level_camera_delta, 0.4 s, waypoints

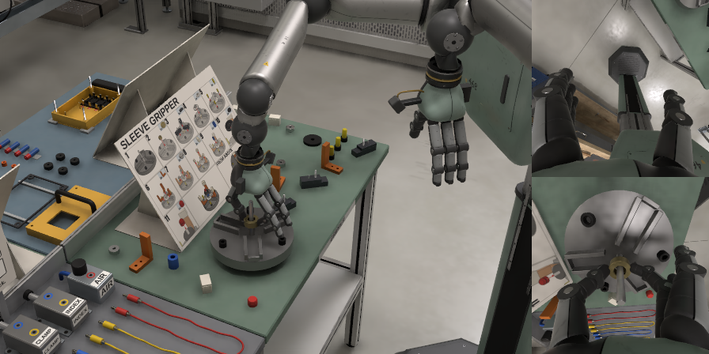R -39 1025 1259, 0 100 -3, 90 -2 -44, 27, tips 0 -24 145, 23 81 144, 0 21 146, -23 81 144. L 295 719 1067, 0 100 0, -24 0 97, 126, tips 0 76 145, 23 -74 147, 0 -74 147, -23 -74 147. Base. Camera 1119, 0 59 81, 100 1 0

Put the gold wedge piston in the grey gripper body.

R500505500500500500486t500513496i500500500m500481493r500500500 L500500500 B500500500
